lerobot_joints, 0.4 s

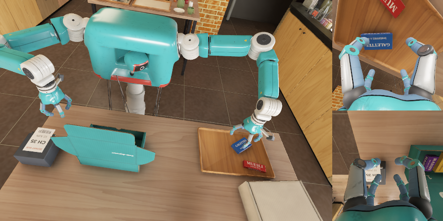R joints 67 61 -52 117 91 -101 23, 401 -241 1026, -1 -1 -100, 70 71 -1, 46, tips 0 -29 123, 30 0 123, 0 30 123, -29 0 123. L joints 63 105 -83 97 -75 66 -8, 354 593 960, 1 -1 -100, 98 -18 1, 101, tips 0 57 123, 57 0 123, 0 -57 123, -57 0 123. Torso joints 477. Base. Camera 857 166 1636, -66 5 -75, -8 99 13
{"right_j1.pos": 67.2, "right_j2.pos": 60.9, "right_j3.pos": -51.9, "right_j4.pos": 117.0, "right_j5.pos": 90.7, "right_j6.pos": -100.8, "right_j7.pos": 23.1, "right_grip.pos": 36, "right_thumb_x.pos": 0.0, "right_thumb_y.pos": -29.4, "right_thumb_z.pos": 123.0, "right_index_x.pos": 29.9, "right_index_y.pos": 0.0, "right_index_z.pos": 123.5, "right_middle_x.pos": 0.0, "right_middle_y.pos": 29.6, "right_middle_z.pos": 123.0, "right_ring_x.pos": -29.3, "right_ring_y.pos": 0.0, "right_ring_z.pos": 123.5, "left_j1.pos": 62.6, "left_j2.pos": 104.7, "left_j3.pos": -83.3, "left_j4.pos": 96.7, "left_j5.pos": -75.1, "left_j6.pos": 66.2, "left_j7.pos": -7.5, "left_grip.pos": 80, "left_thumb_x.pos": 0.0, "left_thumb_y.pos": 57.1, "left_thumb_z.pos": 123.3, "left_index_x.pos": 57.3, "left_index_y.pos": 0.0, "left_index_z.pos": 123.3, "left_middle_x.pos": 0.0, "left_middle_y.pos": -57.1, "left_middle_z.pos": 123.3, "left_ring_x.pos": -56.9, "left_ring_y.pos": 0.0, "left_ring_z.pos": 123.2, "t1.pos": 477.2, "forward.pos": 0.0, "left.pos": 0.0, "turn_left.pos": 0.0}

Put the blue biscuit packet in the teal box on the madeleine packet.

{"right_j1.pos": 67.2, "right_j2.pos": 60.9, "right_j3.pos": -51.9, "right_j4.pos": 117.0, "right_j5.pos": 90.7, "right_j6.pos": -100.8, "right_j7.pos": 23.1, "right_grip.pos": 36, "right_thumb_x.pos": 0.0, "right_thumb_y.pos": -29.3, "right_thumb_z.pos": 123.0, "right_index_x.pos": 29.4, "right_index_y.pos": 0.0, "right_index_z.pos": 123.4, "right_middle_x.pos": 0.0, "right_middle_y.pos": 29.4, "right_middle_z.pos": 122.9, "right_ring_x.pos": -28.8, "right_ring_y.pos": 0.0, "right_ring_z.pos": 123.4, "left_j1.pos": 58.5, "left_j2.pos": 103.7, "left_j3.pos": -85.2, "left_j4.pos": 90.8, "left_j5.pos": -72.6, "left_j6.pos": 61.8, "left_j7.pos": -13.6, "left_grip.pos": 80, "left_thumb_x.pos": 0.0, "left_thumb_y.pos": 57.1, "left_thumb_z.pos": 123.4, "left_index_x.pos": 57.2, "left_index_y.pos": 0.0, "left_index_z.pos": 123.3, "left_middle_x.pos": 0.0, "left_middle_y.pos": -57.2, "left_middle_z.pos": 123.3, "left_ring_x.pos": -57.1, "left_ring_y.pos": 0.0, "left_ring_z.pos": 123.2, "t1.pos": 477.2, "forward.pos": 0.3, "left.pos": 0.0, "turn_left.pos": 0.0}
